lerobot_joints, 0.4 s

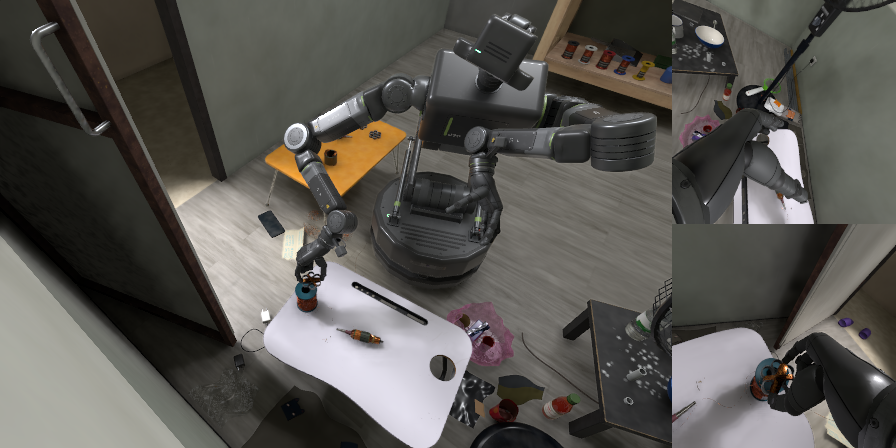R joints 50 59 -53 108 12 -80 125, 547 -381 406, 24 10 -97, 38 -93 0, 32, tips 15 13 124, 16 76 125, 6 45 62, -10 42 56, -22 41 51. L joints 145 3 -111 141 61 -105 -119, 479 15 714, 77 -48 -41, -33 -86 38, 96, tips 15 12 123, 21 -106 124, 4 -106 125, -13 -107 122, -28 -104 102. Torso joints 18. Camera 1119 -167 1401, -62 -15 -77, -25 97 1
{"right_j1.pos": 50.1, "right_j2.pos": 58.7, "right_j3.pos": -53.0, "right_j4.pos": 108.4, "right_j5.pos": 12.1, "right_j6.pos": -80.5, "right_j7.pos": 124.5, "right_grip.pos": 34, "right_thumb_x.pos": 15.0, "right_thumb_y.pos": 13.2, "right_thumb_z.pos": 124.4, "right_index_x.pos": 15.6, "right_index_y.pos": 76.5, "right_index_z.pos": 125.3, "right_middle_x.pos": 6.1, "right_middle_y.pos": 44.7, "right_middle_z.pos": 62.4, "right_ring_x.pos": -10.0, "right_ring_y.pos": 42.2, "right_ring_z.pos": 56.3, "right_little_x.pos": -21.6, "right_little_y.pos": 41.5, "right_little_z.pos": 51.4, "left_j1.pos": 145.1, "left_j2.pos": 2.7, "left_j3.pos": -110.8, "left_j4.pos": 141.1, "left_j5.pos": 61.2, "left_j6.pos": -104.8, "left_j7.pos": -118.7, "left_grip.pos": 100, "left_thumb_x.pos": 15.0, "left_thumb_y.pos": 12.0, "left_thumb_z.pos": 123.1, "left_index_x.pos": 21.1, "left_index_y.pos": -105.6, "left_index_z.pos": 124.2, "left_middle_x.pos": 4.0, "left_middle_y.pos": -106.2, "left_middle_z.pos": 125.3, "left_ring_x.pos": -12.6, "left_ring_y.pos": -106.9, "left_ring_z.pos": 121.5, "left_little_x.pos": -28.1, "left_little_y.pos": -104.4, "left_little_z.pos": 102.2, "t1.pos": 18.3}

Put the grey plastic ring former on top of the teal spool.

{"right_j1.pos": 49.8, "right_j2.pos": 56.9, "right_j3.pos": -53.0, "right_j4.pos": 101.4, "right_j5.pos": 11.1, "right_j6.pos": -74.9, "right_j7.pos": 123.3, "right_grip.pos": 18, "right_thumb_x.pos": 15.3, "right_thumb_y.pos": 25.7, "right_thumb_z.pos": 122.4, "right_index_x.pos": 16.7, "right_index_y.pos": 63.5, "right_index_z.pos": 123.3, "right_middle_x.pos": 6.1, "right_middle_y.pos": 44.7, "right_middle_z.pos": 62.3, "right_ring_x.pos": -10.4, "right_ring_y.pos": 41.7, "right_ring_z.pos": 56.8, "right_little_x.pos": -21.0, "right_little_y.pos": 40.6, "right_little_z.pos": 52.1, "left_j1.pos": 145.1, "left_j2.pos": 2.6, "left_j3.pos": -110.8, "left_j4.pos": 141.1, "left_j5.pos": 61.2, "left_j6.pos": -104.8, "left_j7.pos": -118.7, "left_grip.pos": 100, "left_thumb_x.pos": 15.0, "left_thumb_y.pos": 11.9, "left_thumb_z.pos": 123.1, "left_index_x.pos": 21.1, "left_index_y.pos": -105.6, "left_index_z.pos": 124.2, "left_middle_x.pos": 4.0, "left_middle_y.pos": -106.2, "left_middle_z.pos": 125.3, "left_ring_x.pos": -12.6, "left_ring_y.pos": -106.9, "left_ring_z.pos": 121.5, "left_little_x.pos": -28.1, "left_little_y.pos": -104.4, "left_little_z.pos": 102.2, "t1.pos": 18.3}
